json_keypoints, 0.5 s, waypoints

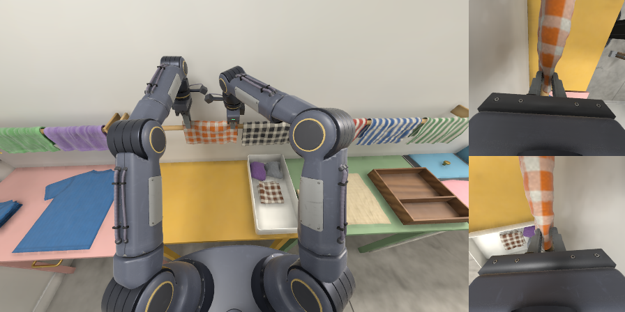R 612 -26 379, 29 0 -96, 96 -1 29, 20. L 620 167 380, -4 0 -100, -100 1 4, 19. Base. Head -3 49. Camera 52 -4 803, 66 -3 -75, -5 -100 0
{"right": {"points": [576.9, -25.5, 493.5, 592.9, -25.3, 373.0, 631.0, -25.7, 384.6]}, "left": {"points": [625.0, 167.6, 500.4, 600.4, 167.6, 381.3, 639.7, 167.3, 379.6]}, "base": [0.0, 0.0, 0.000], "head": [-0.052, 0.849]}

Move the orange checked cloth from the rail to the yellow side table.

{"right": {"points": [574.2, -25.3, 497.3, 594.7, -25.3, 378.0, 625.2, -25.5, 387.5]}, "left": {"points": [624.4, 167.2, 504.4, 604.7, 167.6, 385.0, 635.4, 167.4, 383.9]}, "base": [-0.2, 0.7, 0.000], "head": [-0.054, 0.849]}
